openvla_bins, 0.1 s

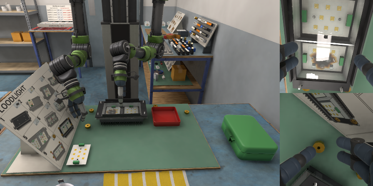R -274 105 818, -1 87 50, -74 -35 58, 29, tips 0 -24 145, 12 22 147, -12 22 146. L -90 28 879, -1 87 50, 4 50 -86, 79, tips 0 49 146, 12 -48 147, -12 -48 147. Base. Camera 1347, 1 -87 -50

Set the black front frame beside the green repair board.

128 128 128 128 128 128 71 128 128 128 128 128 128 128 128 128 128 133 131 128 128 128 160 128 128 128 128 128 128 128 128 128 128 128 128
